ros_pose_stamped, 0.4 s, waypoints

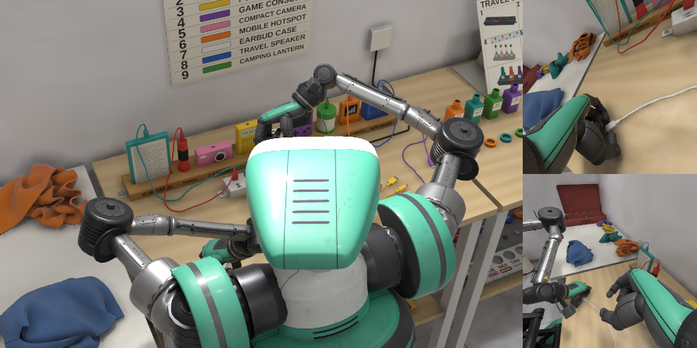R 482 -108 234, -50 35 -79, 57 82 0, 11, tips 15 28 124, 15 66 125, 7 43 74, -10 40 66, -21 39 60. L 394 56 -4, 0 0 -100, -77 -64 0, 12, tips 17 -28 106, 18 -66 107, 7 -43 74, -10 -40 66, -22 -39 59. Base. Camera -658 431 1324, 67 -31 -67, -41 -91 1
right_pose: {position: {x: 0.4819, y: -0.1084, z: 0.2344}, orientation: {x: -0.285, y: -0.902, z: -0.096, w: 0.310}}
right_gripper: {position: 0.0114}
right_thumb: {thumb_x: 0.0151, thumb_y: 0.0280, thumb_z: 0.1243}
right_index: {index_x: 0.0154, index_y: 0.0656, index_z: 0.1254}
right_middle: {middle_x: 0.0066, middle_y: 0.0433, middle_z: 0.0737}
right_ring: {ring_x: -0.0097, ring_y: 0.0401, ring_z: 0.0660}
right_little: {little_x: -0.0211, little_y: 0.0391, little_z: 0.0598}
left_pose: {position: {x: 0.3938, y: 0.0560, z: -0.0045}, orientation: {x: -0.906, y: 0.424, z: 0.001, w: 0.001}}
left_gripper: {position: 0.0116}
left_thumb: {thumb_x: 0.0174, thumb_y: -0.0281, thumb_z: 0.1063}
left_index: {index_x: 0.0175, index_y: -0.0661, index_z: 0.1073}
left_middle: {middle_x: 0.0065, middle_y: -0.0435, middle_z: 0.0739}
left_ring: {ring_x: -0.0101, ring_y: -0.0403, ring_z: 0.0658}
left_little: {little_x: -0.0216, little_y: -0.0392, little_z: 0.0593}
base: {forward: 0.0000, left: 0.0000, turn_left: 0.000}

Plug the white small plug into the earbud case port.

right_pose: {position: {x: 0.4820, y: -0.1085, z: 0.2345}, orientation: {x: -0.285, y: -0.902, z: -0.096, w: 0.310}}
right_gripper: {position: 0.0116}
right_thumb: {thumb_x: 0.0151, thumb_y: 0.0281, thumb_z: 0.1243}
right_index: {index_x: 0.0153, index_y: 0.0653, index_z: 0.1254}
right_middle: {middle_x: 0.0061, middle_y: 0.0434, middle_z: 0.0736}
right_ring: {ring_x: -0.0098, ring_y: 0.0401, ring_z: 0.0661}
right_little: {little_x: -0.0209, little_y: 0.0387, little_z: 0.0601}
left_pose: {position: {x: 0.3927, y: 0.0565, z: -0.0048}, orientation: {x: -0.906, y: 0.424, z: 0.001, w: 0.001}}
left_gripper: {position: 0.0048}
left_thumb: {thumb_x: 0.0177, thumb_y: -0.0317, thumb_z: 0.1063}
left_index: {index_x: 0.0181, index_y: -0.0595, index_z: 0.1074}
left_middle: {middle_x: 0.0065, middle_y: -0.0436, middle_z: 0.0736}
left_ring: {ring_x: -0.0102, ring_y: -0.0401, ring_z: 0.0655}
left_little: {little_x: -0.0214, little_y: -0.0392, little_z: 0.0593}
base: {forward: 0.0000, left: 0.0002, turn_left: 0.000}
